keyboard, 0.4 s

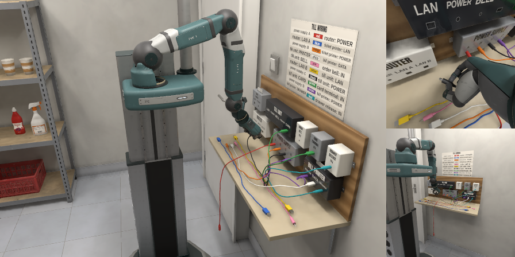R 265 696 1422, 1 79 61, 77 38 -51, 1, tips 18 35 106, 19 56 108, 7 45 63. Base. Camera 1664, -1 41 91, 100 3 0

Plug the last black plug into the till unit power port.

> a1 r43 s13 i3 e13 j8 x1
